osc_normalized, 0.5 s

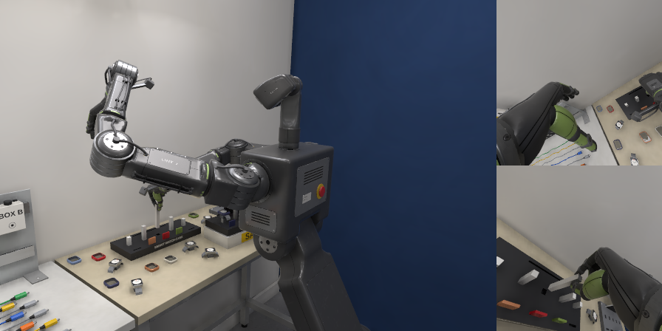R 578 54 153, 21 -29 -93, 96 -13 26, 2, tips 17 34 124, 17 58 126, 7 45 63, -10 43 56, -22 42 50. L 498 291 461, 0 0 -100, -100 0 0, 96, tips 15 12 123, 21 -106 124, 4 -106 125, -13 -107 122, -28 -104 102. Base. Camera -532 947 657, 58 -78 -23, -80 -60 3

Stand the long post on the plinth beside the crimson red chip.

[0.003, 0.007, -0.113, -0.004, 0.008, -0.018, 1.00, 0.000, 0.000, 0.000, 0.000, 0.000, 0.000, 0.000, 0.000, 0.000, 0.000, 0.000, 0.000, 0.000, 0.000, 0.000, 0.000, -0.002, 0.000, 0.000, 0.000, 0.000, -1.00, 0.000, 0.000, 0.000, 0.000, 0.000, 0.000, 0.000, 0.000, 0.000, 0.000, 0.000, 0.000, 0.000, 0.000, 0.000, 0.000, 0.000, 0.000]
